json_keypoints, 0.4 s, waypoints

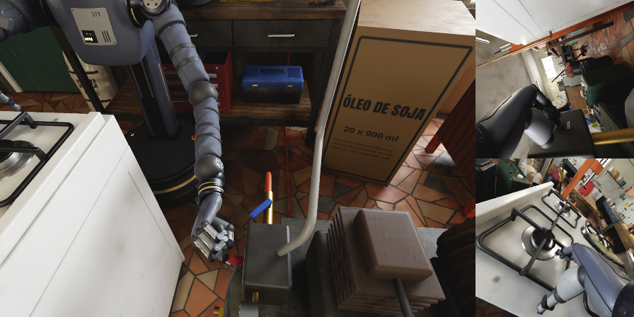R 610 23 917, 0 0 -100, 100 0 0, 96, tips 15 -12 123, 21 106 124, 4 106 125, -13 107 122, -28 104 102. L 778 536 721, 62 74 -26, -78 57 -25, 0, tips 21 -44 80, 17 -48 125, 6 -44 74, -10 -40 66, -22 -38 60. Camera 969 589 1229, -68 -10 -73, -10 99 -4
{"right": {"points": [610.4, 22.7, 1037.1, 552.3, 22.6, 917.1, 668.3, 22.6, 917.0], "thumb": [15.1, -12.0, 123.1], "index": [21.1, 105.6, 124.2], "middle": [3.9, 106.3, 125.3], "ring": [-12.6, 106.7, 121.6], "little": [-28.1, 104.4, 102.2]}, "left": {"points": [703.3, 447.1, 751.7, 770.4, 541.3, 718.0, 786.0, 529.8, 723.0], "thumb": [20.7, -43.6, 80.4], "index": [17.1, -48.2, 124.6], "middle": [5.9, -43.6, 74.2], "ring": [-10.4, -39.9, 66.5], "little": [-22.4, -38.3, 59.7]}}

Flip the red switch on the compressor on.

{"right": {"points": [610.3, 22.3, 1037.2, 552.2, 22.2, 917.2, 668.2, 22.2, 917.2]}, "left": {"points": [681.9, 424.3, 752.0, 749.0, 518.5, 718.3, 764.6, 507.0, 723.3], "thumb": [20.7, -43.7, 80.1], "index": [17.1, -47.7, 124.7], "middle": [6.3, -43.3, 74.2], "ring": [-10.4, -39.9, 66.4], "little": [-22.3, -38.3, 59.6]}}
